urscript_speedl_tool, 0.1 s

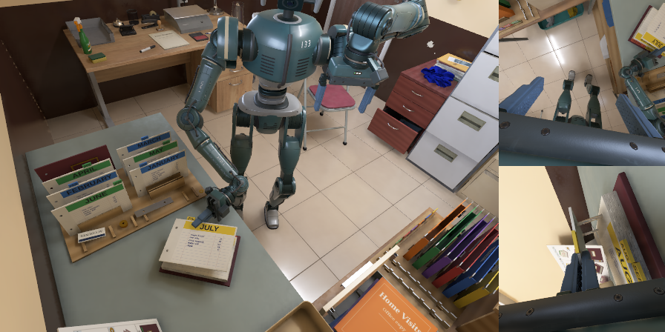R -110 808 484, -64 9 -76, 13 99 1, 3. L 268 399 608, 0 100 0, -100 0 -4, 110. Base. Camera 889, 6 73 69, 100 -8 0

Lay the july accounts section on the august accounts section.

speedl(in_tool([-0.002, 0.026, 0.000, 0.00, 0.00, 0.00]), a=5) # right
rq_move(255) # right
speedl(in_tool([0.000, 0.000, 0.000, 0.00, 0.00, 0.00]), a=5) # left
rq_move(0) # left
set_base([0.000, 0.000, 0.00])
